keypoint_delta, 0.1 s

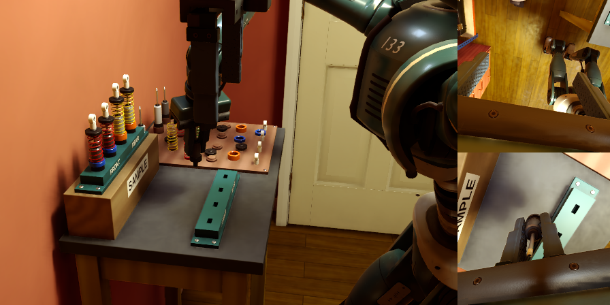R -64 445 957, -13 96 23, 86 0 51, 19. L -6 159 480, 0 100 0, 19 0 98, 110. Base. Camera 547, 1 43 90, 100 -1 0

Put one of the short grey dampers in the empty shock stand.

R523511453505499504495499498 L500500500 B500500500
